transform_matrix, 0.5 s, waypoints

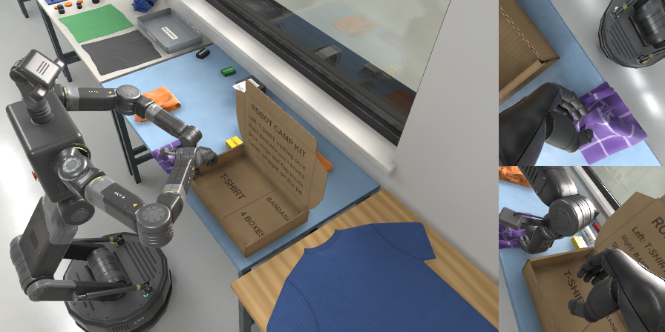R 427 -242 191, 8 6 -100, 79 61 10, 39, tips 15 20 124, 21 74 126, 4 74 126, -13 75 122, -28 76 109. L 434 -5 43, -5 84 -54, -3 54 84, 24, tips 15 -28 125, 21 -66 125, 4 -66 125, -12 -67 121, -27 -69 109. Base. Camera -55 -1234 1385, 39 55 -74, 82 -57 1
right matrix: -0.610 0.789 0.077 0.427 0.793 0.607 0.063 -0.242 0.003 0.100 -0.995 0.191; gripper: 0.039; thumb: 0.015 0.020 0.124; index: 0.021 0.074 0.126; middle: 0.004 0.074 0.126; ring: -0.013 0.075 0.122; little: -0.028 0.076 0.109
left matrix: -0.999 -0.026 -0.045 0.434 -0.052 0.539 0.841 -0.005 0.002 0.842 -0.539 0.043; gripper: 0.024; thumb: 0.015 -0.028 0.125; index: 0.021 -0.066 0.125; middle: 0.004 -0.066 0.125; ring: -0.012 -0.067 0.121; little: -0.027 -0.069 0.109
base: 0.000 0.000 0.000

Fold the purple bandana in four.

right matrix: -0.610 0.789 0.078 0.427 0.792 0.607 0.062 -0.242 0.002 0.100 -0.995 0.191; ring: -0.013 0.074 0.122
left matrix: -0.999 -0.034 -0.032 0.435 -0.046 0.742 0.669 -0.024 0.001 0.670 -0.743 0.054; gripper: 0.023; ring: -0.012 -0.066 0.121; little: -0.027 -0.068 0.109
